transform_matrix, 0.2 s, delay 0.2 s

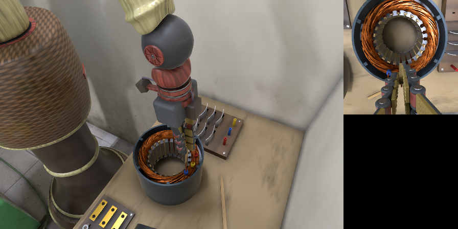R 435 -419 208, 7 -7 -99, 73 68 0, 6. Camera 335 -710 684, 16 63 -76, 96 -29 -4
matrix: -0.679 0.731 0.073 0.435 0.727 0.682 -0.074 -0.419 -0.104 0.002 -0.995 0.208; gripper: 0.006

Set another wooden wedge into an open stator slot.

matrix: -0.679 0.731 0.074 0.436 0.727 0.683 -0.075 -0.420 -0.106 0.003 -0.994 0.199; gripper: 0.000
